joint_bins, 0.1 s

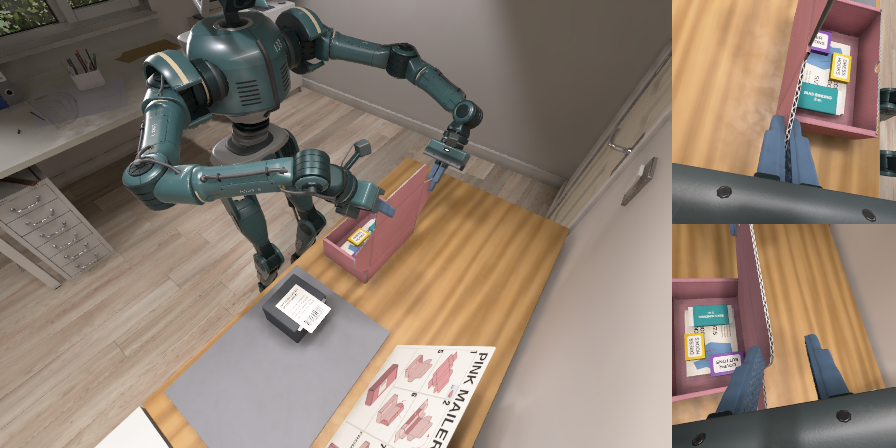R joints 86 39 -78 81 103 -58 -61, 607 -105 1121, 32 61 -72, 91 0 40, 39. L joints 81 34 -87 57 121 -71 -75, 599 158 1003, 0 -61 -79, -100 0 -1, 2. Torso joints 468. Base. Camera 853 -514 1621, -44 48 -76, 74 67 -1

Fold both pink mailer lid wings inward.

125 124 126 128 123 133 130 90 128 128 128 128 128 128 128 0 128 128 128 128
